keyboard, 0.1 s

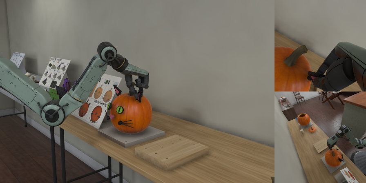R 10 267 1236, 16 98 14, 84 -21 50, 0, tips 20 44 148, 22 65 151, 8 54 75, -13 52 68. Base. Camera 1244, 0 20 98, 100 -1 0

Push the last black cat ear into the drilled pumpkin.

> f2 w2
